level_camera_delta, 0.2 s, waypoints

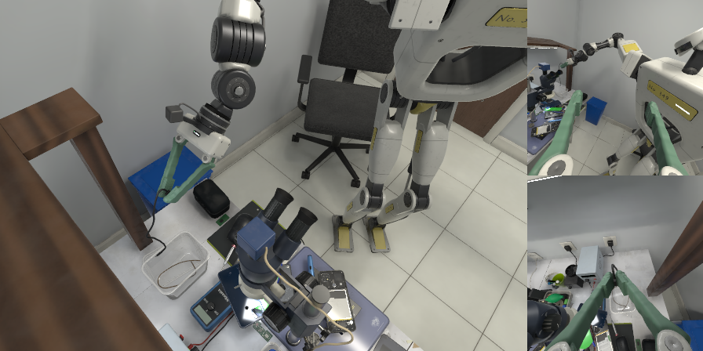R -162 574 367, -50 64 -58, -76 0 65, 4. L 688 326 444, -86 16 49, 48 -12 87, 124. Camera 960, 4 81 59, 100 -5 0

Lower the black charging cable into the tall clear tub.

R501550503502502498497 L500500500500500500500
